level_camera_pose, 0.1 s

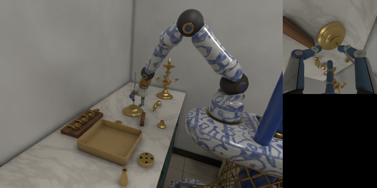R 15 441 925, -14 89 44, -28 -46 84, 50, tips 0 -33 147, 28 16 146, -29 17 146. Base. Camera 555, 3 39 92, 100 -7 0
R504610481486589544472454584050t500500500i500500500m500500500 B500500500

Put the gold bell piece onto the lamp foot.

R514610475485594531458465584050
